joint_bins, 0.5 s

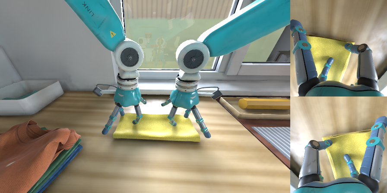R joints 90 34 -106 94 86 -60 -44, 448 -126 20, 4 -7 -100, -55 83 -8, 46, tips 0 -30 123, 95 0 110, 0 30 123, -93 0 112. L joints 111 12 -133 84 -58 38 125, 453 60 24, 5 8 -100, 60 80 9, 45, tips 0 29 123, 95 0 110, 0 -29 123, -96 0 108. Torso joints 399. Base. Head 0 30. Camera 168 0 275, 87 0 -50, 0 -100 0

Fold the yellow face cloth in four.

127 127 128 127 127 129 128 93 128 128 128 128 128 128 128 128 128 128 128 128 126 127 127 127 128 127 128 92 128 129 128 128 128 128 128 128 128 128 128 128 128 128 128 128 128 128
